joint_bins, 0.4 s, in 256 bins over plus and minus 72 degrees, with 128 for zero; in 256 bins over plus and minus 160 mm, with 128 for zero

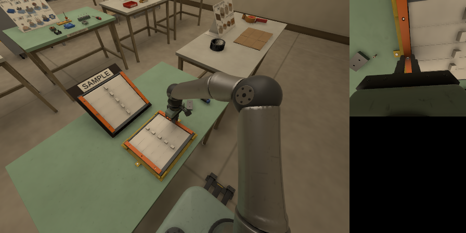R joints -35 50 35 91 -35 51 -8, 341 489 51, 0 0 -100, -100 -2 0, 16. Torso joints 531. Base. Camera -12 197 713, 45 38 -81, 64 -77 0

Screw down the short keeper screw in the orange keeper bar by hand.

137 134 144 128 113 135 54 37 128 128 128 128
